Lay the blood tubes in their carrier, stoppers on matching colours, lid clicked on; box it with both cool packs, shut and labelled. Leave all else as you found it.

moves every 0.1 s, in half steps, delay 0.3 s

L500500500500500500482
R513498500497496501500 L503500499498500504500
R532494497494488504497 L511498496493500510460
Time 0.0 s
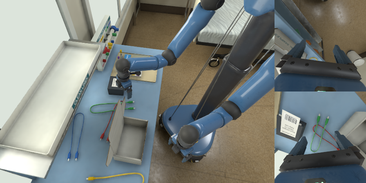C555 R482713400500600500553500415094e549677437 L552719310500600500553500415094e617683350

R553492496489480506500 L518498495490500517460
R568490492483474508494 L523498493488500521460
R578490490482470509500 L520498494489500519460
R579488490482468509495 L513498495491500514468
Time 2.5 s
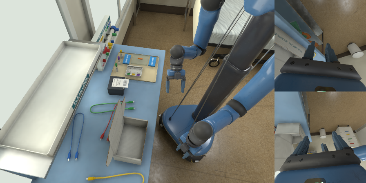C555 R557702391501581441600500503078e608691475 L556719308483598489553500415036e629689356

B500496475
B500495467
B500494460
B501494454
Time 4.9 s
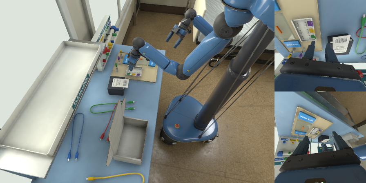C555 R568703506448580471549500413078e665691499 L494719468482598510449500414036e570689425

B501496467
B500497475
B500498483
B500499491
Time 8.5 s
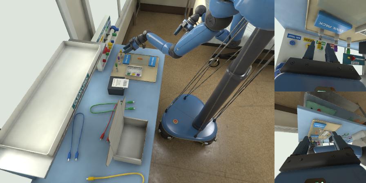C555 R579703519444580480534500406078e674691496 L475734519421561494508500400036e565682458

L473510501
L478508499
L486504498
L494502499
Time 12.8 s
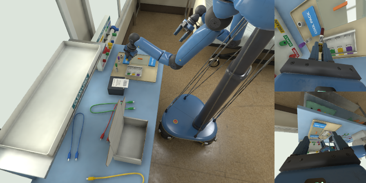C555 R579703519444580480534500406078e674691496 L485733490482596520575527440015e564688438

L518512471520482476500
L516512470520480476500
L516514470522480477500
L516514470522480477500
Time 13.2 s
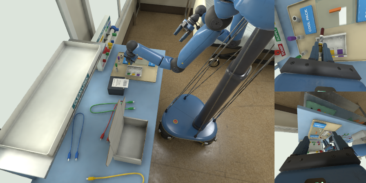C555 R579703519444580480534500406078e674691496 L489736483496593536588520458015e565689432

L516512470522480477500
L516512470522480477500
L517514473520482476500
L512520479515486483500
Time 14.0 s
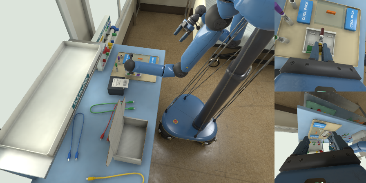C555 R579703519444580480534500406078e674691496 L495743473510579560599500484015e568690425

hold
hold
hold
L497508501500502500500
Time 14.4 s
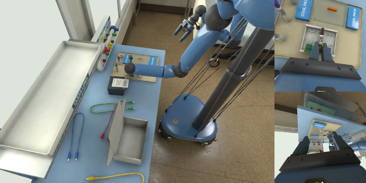C555 R579703519444580480534500406078e674691496 L495745472510579561599500484015e568690425

L497518503500504500500
L497518501
L498516499500500500510
L500508500500500500508
hold
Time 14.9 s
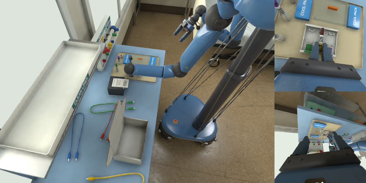C555 R579703519444580480534500406078e674691496 L495748473511579561598500483015e566690425

hold
L500500500
hold
hold
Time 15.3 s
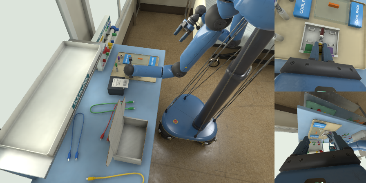C555 R579703519444580480534500406078e674691496 L495749473511579561598500483024e566690425

hold
L501480498
L500462500499500502500
L497460505493504506500
L496466509489508510500
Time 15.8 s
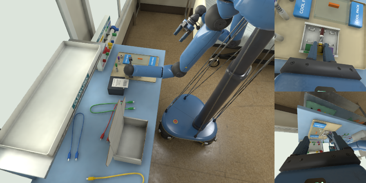C555 R579703519444580480534500406078e674691496 L495748472511579561598500482023e566690425

L491478514483512514500
L489492519476516518503
L487498523475518521500
L485498522474518523500
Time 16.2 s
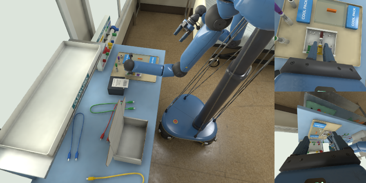C555 R579703519444580480534500406078e674691496 L494741474508583555598504479023e567690427

L486496520474516523500
L486496520474516523504
L486496520474518523500
L486496520475518521500
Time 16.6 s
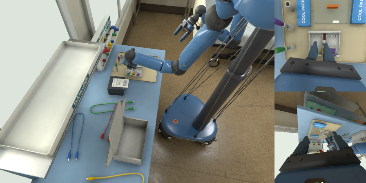C555 R579703519444580480534500406078e674691496 L491740479500593537592514464026e566689431

L486494520475516521500
L484494521474516523500
L484494521474518523500
L486494520475518521504
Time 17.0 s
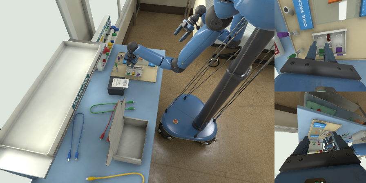C555 R579703519444580480534500406078e674691496 L487739484486598516582521447027e565688435

L485492522475516521500
L484492521474516523500
L485492522474518523500
L485492522475518521505
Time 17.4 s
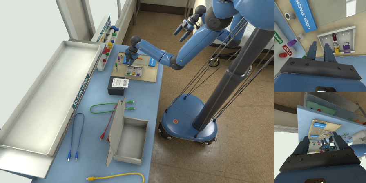C555 R579703519444580480534500406078e674691496 L484738488473596502572522434027e565687441

L483492523475516521500
L483490523474516523500
L485490522474518523500
L486490525475518521500
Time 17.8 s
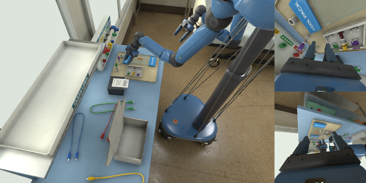C555 R579703519444580480534500406078e674691496 L481737493456589488559519421033e565686446

L486490525475516521500
L485488524475516521503
L483490523477516522500
L483494518478516519500
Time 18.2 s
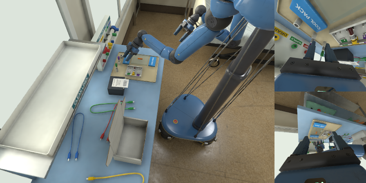C555 R579703519444580480534500406078e674691496 L477734499438575477544509411033e565684451

L479502508486510511500
L475508497
L483506494499500502500
L495502497
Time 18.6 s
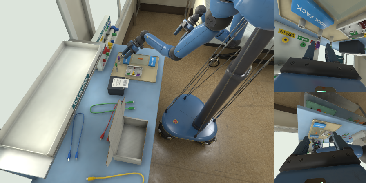C555 R579703519444580480534500406078e674691496 L473733502426562473534500406036e564682456

hold
hold
hold
hold
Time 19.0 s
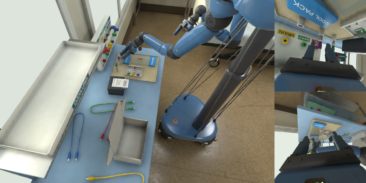C555 R579703519444580480534500406078e674691496 L470734502426561473534500406036e563682456

L495502497
L487506494
L479510493
L476514491
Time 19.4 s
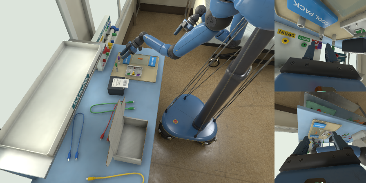C555 R579703519444580480534500406078e674691496 L471734502426561473534500406036e563682456

L481510493
L489504495
hold
hold
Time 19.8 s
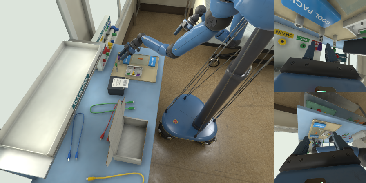C555 R579703519444580480534500406078e674691496 L466737500426561473534500406036e560680457

L500500500500500500476
hold
hold
hold
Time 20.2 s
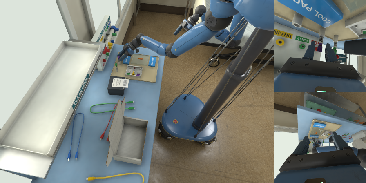C555 R579703519444580480534500406078e674691496 L465737500426561473534500406036e559680457

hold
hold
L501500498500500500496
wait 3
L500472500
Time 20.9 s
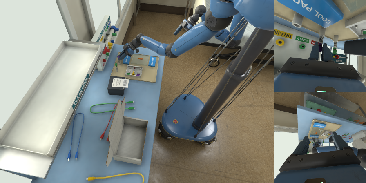C555 R579703519444580480534500406078e674691496 L465737500426561473534500406015e559680457

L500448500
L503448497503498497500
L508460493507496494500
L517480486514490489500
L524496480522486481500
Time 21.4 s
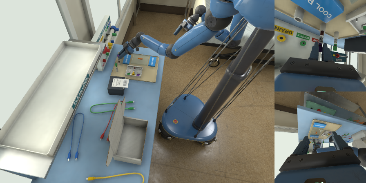C555 R579703519444580480534500406078e674691496 L465729499427563474534501406016e561681455

L526502477525484479500
L528504478525482479500
L528504478525482479500
L528506478526482477500
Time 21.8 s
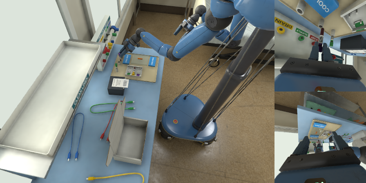C555 R579703519444580480534500406078e674691496 L469727496435573477542508409015e562684451

L530506479526482477500
L530506479525482479500
L530508479525484479500
L529508480525484479500
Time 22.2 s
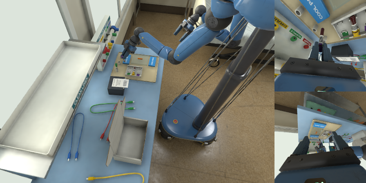C555 R579703519444580480534500406078e674691496 L476728491451586485556517419015e563685446

L529510480525482479500
L527510479526482477500
L527512479526484477500
L529512480525484479500
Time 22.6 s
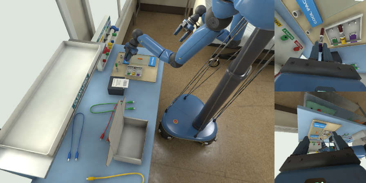C555 R579703519444580480534500406078e674691496 L483730486469595499570522433015e565687440

L529512480525482479500
L529512480525482479500
L529512480525484479500
L526514481526484477500
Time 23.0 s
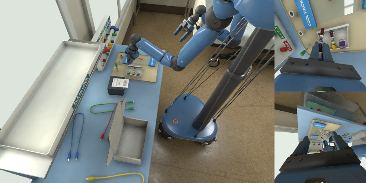C555 R579703519444580480534500406078e674691496 L489733482485598516582521447015e567689434

L526514481526482477500
L527516479525482479500
L527516479525484479500
L526514481525484479500
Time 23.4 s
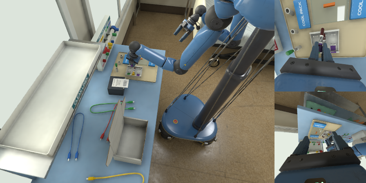C555 R579703519444580480534500406078e674691496 L495736478498594534591516462015e571691429

L526514481525482479500
L525516483523484480500
L519522487518488484500
L510528492511492490500
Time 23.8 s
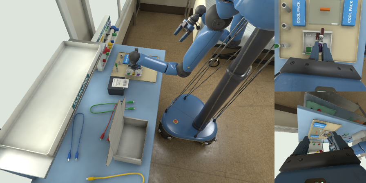C555 R579703519444580480534500406078e674691496 L501739473507585552597506477015e575692425

L504524495
L501518498
L500510500500500500500
hold
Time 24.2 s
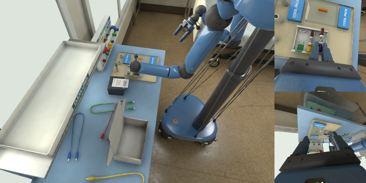C555 R579703519444580480534500406078e674691496 L504744471510579560599500484015e577692424

hold
hold
hold
L500508500
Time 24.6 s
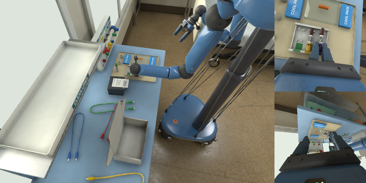C555 R579703519444580480534500406078e674691496 L504746471510579560599500484015e577692424

L501518498
L501518498
L500514500500500500510
L500506500500502500508
hold
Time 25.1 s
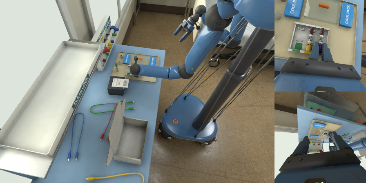C555 R579703519444580480534500406078e674691496 L504749471510579560599500484015e577692424

L500500500
hold
hold
hold
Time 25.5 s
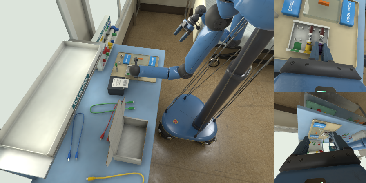C555 R579703519444580480534500406078e674691496 L504749471511579560598500483022e576692424

hold
L500482500
L500466500
L497460501496502505500
L492464503488504508500
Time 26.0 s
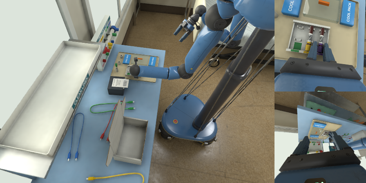C555 R579703519444580480534500406078e674691496 L504749471511579560599500483023e576692424

L486478507479508512500
L479492508475510517503
L476498509472510518500
L476498509471512520500
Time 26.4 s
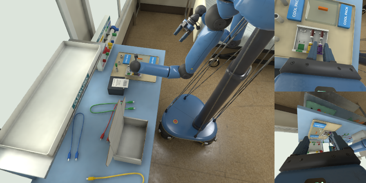C555 R579703519444580480534500406078e674691496 L503741472508583555598503481023e576692425

L477498507471512520500
L479498508471510520500
L479496508471510520500
L476496509469512519500
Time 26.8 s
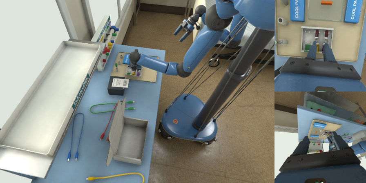C555 R579703519444580480534500406078e674691496 L497741474499594533594512469026e573691428

L476496509470512517500
L476496509472512518503
L476494509471512520500
L477494507471510520504
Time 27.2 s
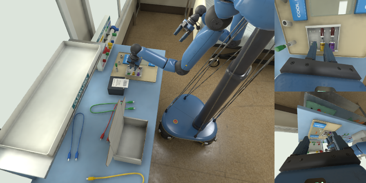C555 R579703519444580480534500406078e674691496 L493740475488598514590517459026e570690432

L476492509471510520500
L476492509471512520500
L476494509472512518500
L476492509472510518500
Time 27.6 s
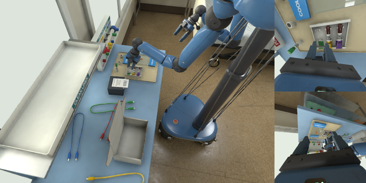C555 R579703519444580480534500406078e674691496 L487739477474596494583519448030e568689437

L475492511469510519500
L475490511469512519503
L478490510471512520500
L477490511471512520504
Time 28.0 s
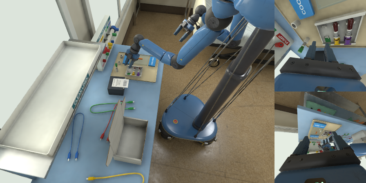C555 R579703519444580480534500406078e674691496 L482737479460588476576517437030e566687443

L477490511471512520500
L477488511472512518505
L477490511472510518500
L476490513471510520500
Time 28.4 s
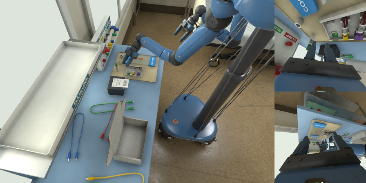C555 R579703519444580480534500406078e674691496 L476735482443572460566511426034e564685448

L475490511472512518500
L475492506477510516500
L478502496487506509500
L478508490
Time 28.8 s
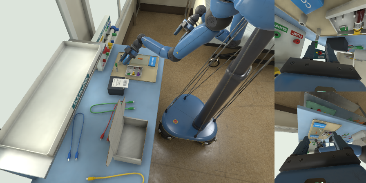C555 R579703519444580480534500406078e674691496 L471733484432555452560504420035e562682455

L486506491499500502500
L495502496
hold
hold
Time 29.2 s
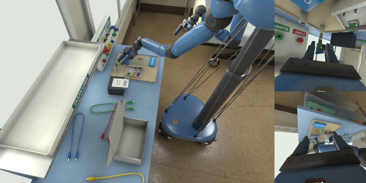C555 R579703519444580480534500406078e674691496 L466733483427547450557500418035e559680456

hold
L495504496
L489508490
L482510487
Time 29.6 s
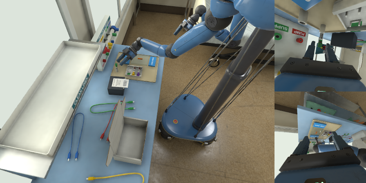C555 R579703519444580480534500406078e674691496 L466734483427547450557500418035e559680456

L478512485
L484510488
L490506493
hold
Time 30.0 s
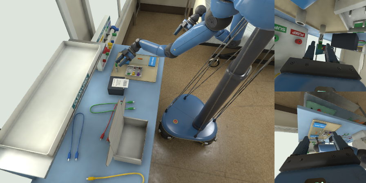C555 R579703519444580480534500406078e674691496 L462736481427546450557500418035e557679457

hold
L500500500500500500477
hold
hold
hold
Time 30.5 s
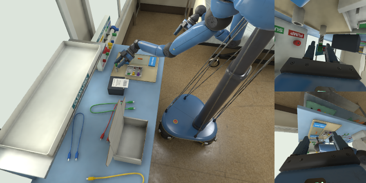C555 R579703519444580480534500406078e674691496 L461737480427547450557500418035e556678457

hold
hold
hold
L501498498500500500496
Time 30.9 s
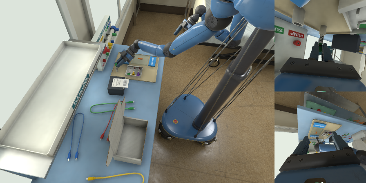C555 R579703519444580480534500406078e674691496 L461737480427547450557500418016e556678457

hold
L500500500
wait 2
L500472500
L500446500501500498500
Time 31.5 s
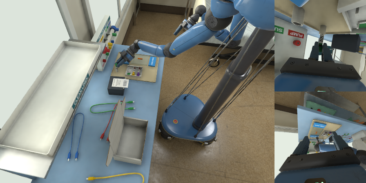C555 R579703519444580480534500406078e674691496 L461737480427547450557500418015e556678457

L503448497503498497500
L506462496507496494500
L511480494516492490500
L517496492525488483500
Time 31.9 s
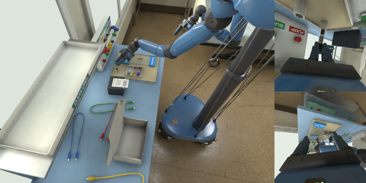C555 R579703519444580480534500406078e674691496 L461730480428548450557500418015e558681454

L519504493531486481500
L519504493531486481500
L519506493529486480500
L519506493529486480500
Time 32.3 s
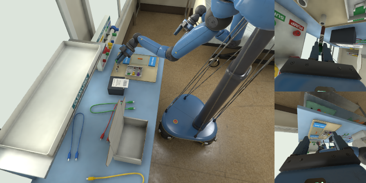C555 R579703519444580480534500406078e674691496 L464726479436561454563506422015e559683451

L519506493531486481500
L520508494531486481500
L520510496531486481500
L520510496530484479500
